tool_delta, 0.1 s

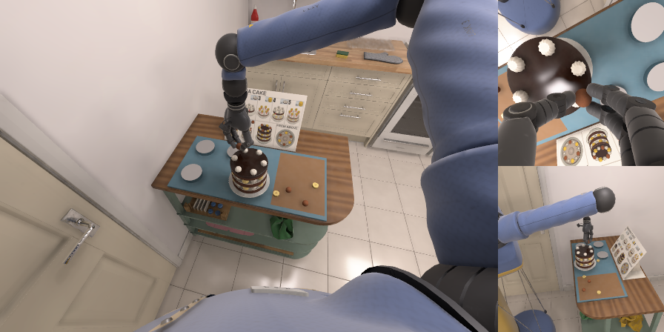R -41 575 574, 1 100 1, -73 1 68, 15, tips 0 -19 176, 15 18 178, -15 19 178. Base. Head -8 51. Camera 1636, 0 78 62, 100 0 0

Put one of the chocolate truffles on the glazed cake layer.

R506500505500501500486t500506498i500496499m500495498 B500500500
